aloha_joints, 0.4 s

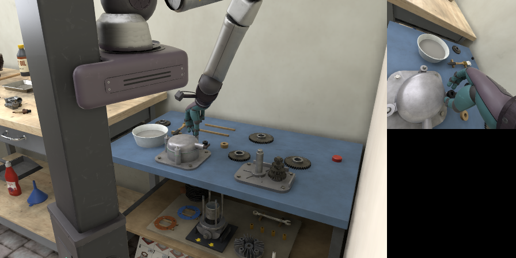R joints 7 84 30 97 -37 -10 -41, 434 240 89, -1 -1 -100, 30 95 -1, 27, tips 15 26 124, 24 67 125, 6 68 125, -10 40 66, -21 39 60. Torso joints 952. Base. Camera -314 -638 572, 60 70 -38, 76 -65 -1
[0.128, 1.468, 0.518, 1.697, -0.646, -0.177, -0.718, 0.28, 0.015, 0.026, 0.124, 0.024, 0.067, 0.125, 0.006, 0.068, 0.125, -0.010, 0.040, 0.066, -0.021, 0.039, 0.060, 0.952, 0.000, 0.000, 0.000]

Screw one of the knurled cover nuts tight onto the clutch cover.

[0.326, 1.769, 0.998, 1.341, -0.847, 0.797, -1.592, 0.28, 0.015, 0.025, 0.124, 0.024, 0.067, 0.125, 0.006, 0.069, 0.125, -0.010, 0.040, 0.066, -0.021, 0.039, 0.060, 0.950, 0.000, 0.000, 0.000]
